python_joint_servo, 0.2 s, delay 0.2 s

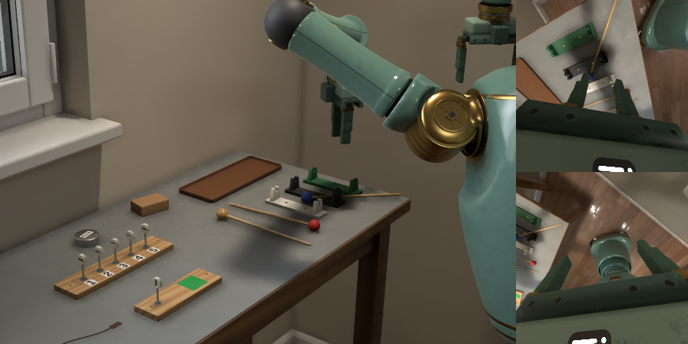R joints 134 10 -93 85 -100 116 -142, 475 7 285, 0 0 -100, 0 -100 0, 110. L joints -25 129 36 110 140 -85 -17, 485 315 161, -2 0 -100, -99 -15 2, 40. Torso joints 207. Camera -1193 755 763, 92 -14 -37, -15 -99 2
right.servo_j([2.336, 0.167, -1.617, 1.491, -1.745, 2.027, -2.486])
right.gripper.move(0.110)
left.servo_j([-0.437, 2.249, 0.624, 1.925, 2.449, -1.488, -0.291])
left.gripper.move(0.040)
torso.move(0.207)

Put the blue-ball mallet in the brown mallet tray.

left.servo_j([-0.562, 2.265, 0.665, 1.906, 2.349, -1.404, -0.427])
